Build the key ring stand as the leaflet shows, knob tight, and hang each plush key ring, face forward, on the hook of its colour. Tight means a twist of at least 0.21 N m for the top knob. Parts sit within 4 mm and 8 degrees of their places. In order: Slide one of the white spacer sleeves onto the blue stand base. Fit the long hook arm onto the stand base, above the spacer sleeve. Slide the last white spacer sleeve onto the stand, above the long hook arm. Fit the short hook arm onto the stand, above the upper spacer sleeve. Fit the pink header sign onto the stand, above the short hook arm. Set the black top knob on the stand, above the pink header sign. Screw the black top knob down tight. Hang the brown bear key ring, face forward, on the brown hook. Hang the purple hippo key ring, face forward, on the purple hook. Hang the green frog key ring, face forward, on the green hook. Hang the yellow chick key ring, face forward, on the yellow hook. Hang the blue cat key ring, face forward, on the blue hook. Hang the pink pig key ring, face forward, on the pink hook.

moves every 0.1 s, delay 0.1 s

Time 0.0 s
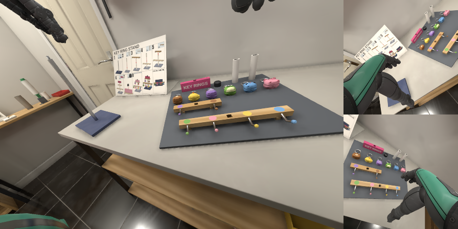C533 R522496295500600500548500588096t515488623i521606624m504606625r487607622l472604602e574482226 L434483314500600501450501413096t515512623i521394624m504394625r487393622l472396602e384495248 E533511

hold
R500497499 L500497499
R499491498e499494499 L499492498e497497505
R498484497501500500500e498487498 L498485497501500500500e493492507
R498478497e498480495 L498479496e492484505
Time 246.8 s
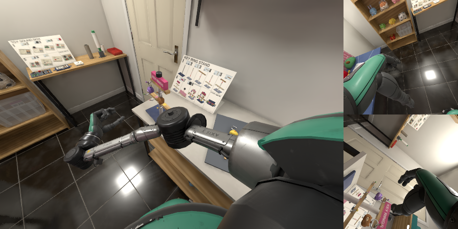C545 R438596343562502578422500562058t515510624i524583625m507584625r490540566l479540559e505565302 L372524232510598518587500450096t515512623i521394624m504394625r487393622l472396602e417519143 E475543

hold
hold
hold
R501501500 L501501500
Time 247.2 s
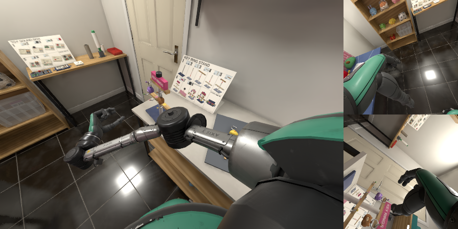C546 R438596343562502578422501562058t515510624i524583625m507584625r490540566l479540559e506565302 L372524232510598518587500450096t515512623i521394624m504394625r487393622l472396602e418518143 E475543

R501505499e502513499 L501505500e501504501
R500512499e504525499 L500511500e502511501
R500520500e504533500 L499518501e502518503
R499524501e504536500 L499523502e503522502
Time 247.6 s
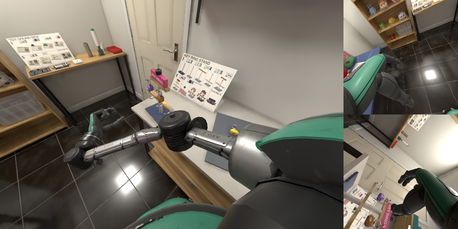C546 R439597341562503578422501562058t515510624i524583625m507584625r490540566l479540559e507569300 L373524231510598517587500450096t515512623i521394624m504394625r487393622l472396602e419518142 E475543

R499528501e503538498 L500527502e504524502
R500526500500500499500e503535499 L500525500499500500500e504524502
R501522500e503531502 L500521499e502522503
R500520500500500500500e502530503 L500520500e502522503
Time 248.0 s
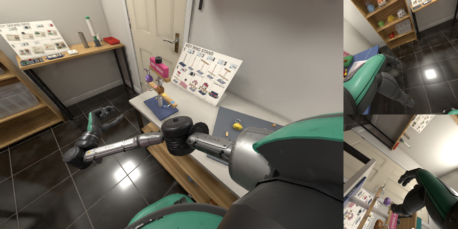C548 R441598338562502578422501562058t515510624i524583625m507584625r490540566l479540559e510574296 L374525228510598516586499450096t515512623i521394624m504394625r487393622l472396602e422517140 E475543

R500521500e502531502 L500522501e503523503
R500522500e502531501 L500522501e504524503
R500520500e502530503 L500518500e503523504
R500519499e502531503 L501519499e503524504
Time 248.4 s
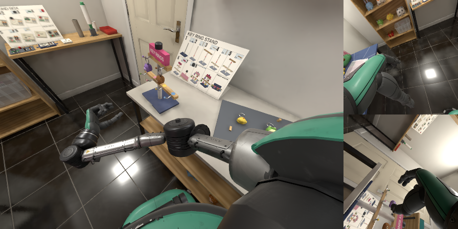C550 R442597335563503578422501563058t515510624i524583625m507584625r490540566l479540559e512574294 L376524226510598517586499450096t515512623i521394624m504394625r487393622l472396602e424516137 E475543

R500520500e502532502 L501521499e503525504
R500520500e502532502 L500520500e503525504
R500520500e502533501 L500520500e503526505
R500519499e502534500 L500520499e503527505
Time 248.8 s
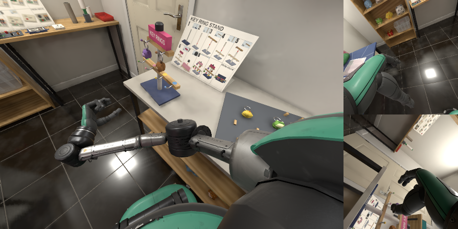C553 R445594330563503578422501563058t515510624i524583625m507584625r490540566l479540559e516579290 L378521221510598516586500449096t515512623i521394624m504394625r487393622l472396602e428516135 E475543

R500515499e502534500 L501516499501500500500e502526505
R500509500501500500500e502530500 L501510499e501522505
R500502500e501519497 L501504498e500512503
R500499500501500500500e501507495 L501500498
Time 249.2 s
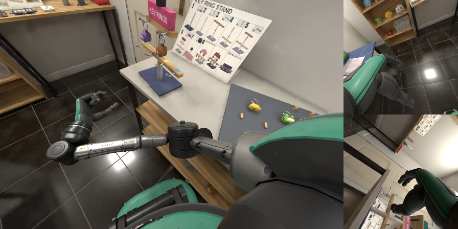C555 R447589327563503577422501563058t515510624i524583625m507584625r490540566l479540559e518580286 L380517217510598517586500449096t515512623i521394624m504394625r487393622l472396602e430515133 E475543

hold
hold
hold
hold
